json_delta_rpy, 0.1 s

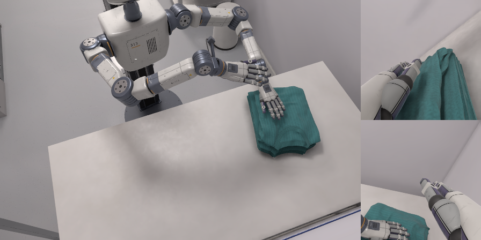R 545 263 383, -2 39 -92, 55 77 31, 30, tips 55 104 74, 27 144 97, 5 154 102, -18 145 97, -40 123 85. L 603 427 58, 42 -7 -91, -90 13 -42, 30, tips 55 -104 75, 27 -143 97, 4 -153 102, -18 -145 97, -40 -123 85. Base. Camera 1057 -245 1333, -43 18 -89, 46 89 -4

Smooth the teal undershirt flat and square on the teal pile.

{"right": {"grip": 0.30}, "left": {"position": {"x": 1.9, "y": -4.0, "z": -2.0}, "grip": 0.30}}
